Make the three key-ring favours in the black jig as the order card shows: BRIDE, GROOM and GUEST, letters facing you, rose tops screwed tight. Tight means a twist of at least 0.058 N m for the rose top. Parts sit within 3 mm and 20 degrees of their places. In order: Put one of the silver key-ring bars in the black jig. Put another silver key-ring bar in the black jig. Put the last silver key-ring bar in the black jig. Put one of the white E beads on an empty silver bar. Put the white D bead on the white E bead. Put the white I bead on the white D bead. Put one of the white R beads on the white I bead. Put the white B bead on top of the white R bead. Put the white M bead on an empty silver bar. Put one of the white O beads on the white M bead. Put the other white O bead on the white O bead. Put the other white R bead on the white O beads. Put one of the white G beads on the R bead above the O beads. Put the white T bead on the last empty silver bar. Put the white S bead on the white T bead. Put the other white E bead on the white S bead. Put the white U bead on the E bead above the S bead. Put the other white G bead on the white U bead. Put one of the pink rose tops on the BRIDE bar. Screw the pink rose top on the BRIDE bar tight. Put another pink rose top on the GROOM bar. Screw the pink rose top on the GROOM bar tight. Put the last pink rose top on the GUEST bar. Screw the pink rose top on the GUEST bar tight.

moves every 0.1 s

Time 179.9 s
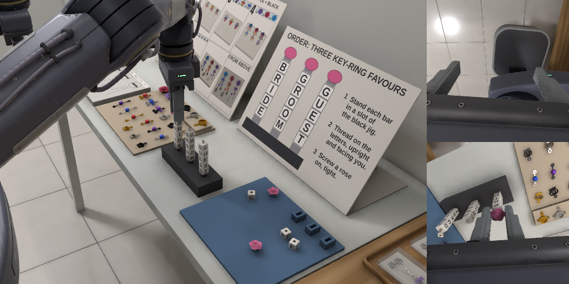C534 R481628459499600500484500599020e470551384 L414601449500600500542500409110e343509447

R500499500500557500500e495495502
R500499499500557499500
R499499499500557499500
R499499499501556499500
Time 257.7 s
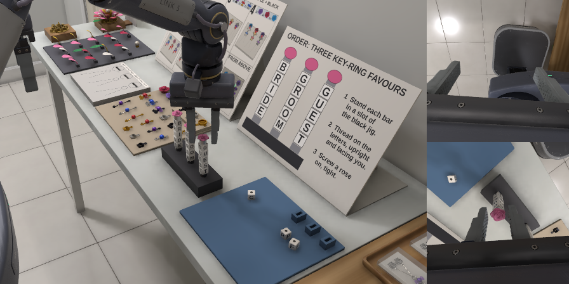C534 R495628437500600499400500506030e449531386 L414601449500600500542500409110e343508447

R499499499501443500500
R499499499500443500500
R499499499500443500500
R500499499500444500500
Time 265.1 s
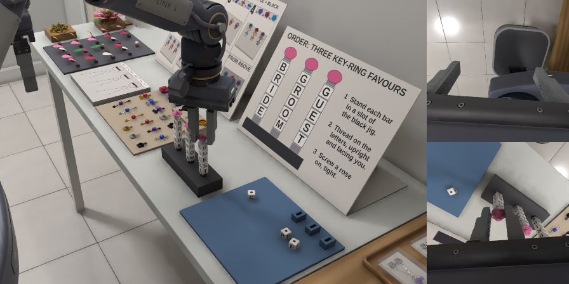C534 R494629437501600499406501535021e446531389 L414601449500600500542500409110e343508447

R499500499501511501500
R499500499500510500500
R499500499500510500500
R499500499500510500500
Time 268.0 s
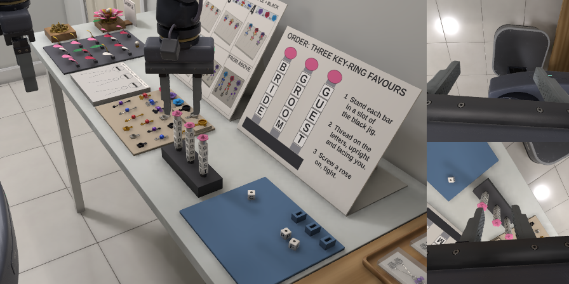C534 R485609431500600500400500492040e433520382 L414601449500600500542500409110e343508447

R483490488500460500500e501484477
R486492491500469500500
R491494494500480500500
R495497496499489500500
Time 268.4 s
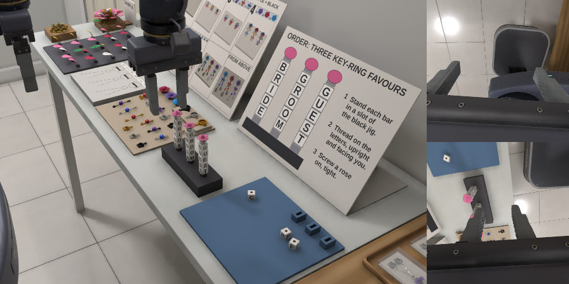C534 R480606428500600500412501453040e433514375 L414601449500600500542500409110e343508447

hold
hold
R499499499
hold
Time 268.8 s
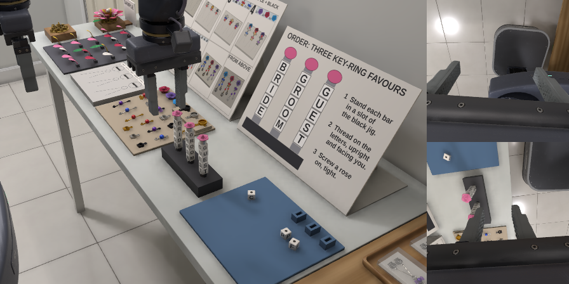C534 R479606428500600499412500452040e433514374 L414601449500600500542500409110e343508447

hold
hold
hold
hold
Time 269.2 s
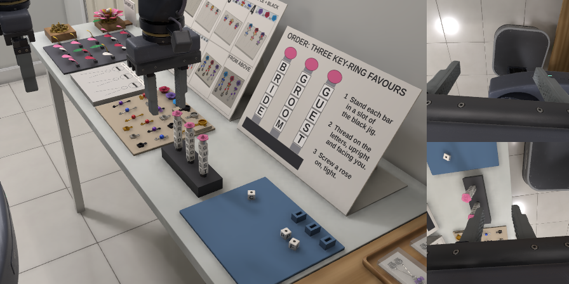C534 R479606428500600500412500452040e433514374 L414601449500600500542500409110e343508447

done
